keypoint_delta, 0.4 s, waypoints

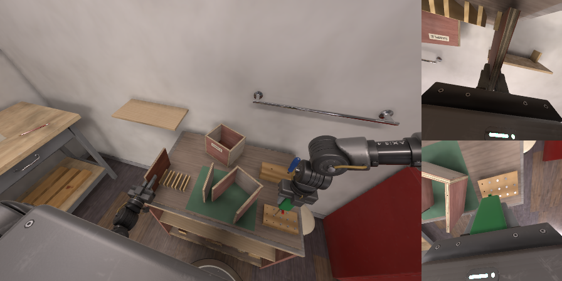R 294 600 238, 0 100 1, 96 0 -29, 42. L -294 696 405, 29 1 96, -96 0 29, 11. Base. Camera 805, 0 73 69, 100 0 0

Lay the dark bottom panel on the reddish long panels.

R500499500509500496490500502 L499461499511499497491499503 B500500500
